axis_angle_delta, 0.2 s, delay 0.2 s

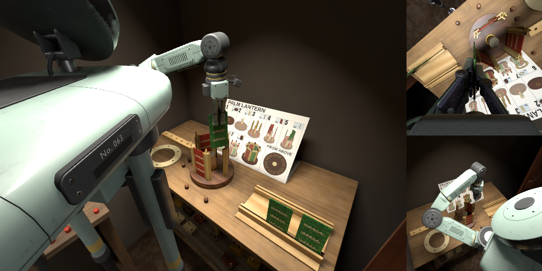R 451 -239 326, 1 -1 -100, 90 43 0, 3. Base. Camera -148 -327 631, 83 21 -52, 20 -98 -7

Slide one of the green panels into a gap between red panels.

position: 0.3 1.2 -1.7; rotation: 0.11 0.16 0.98 3.8; gripper: 0.0
base: 0.0 0.0 0.0
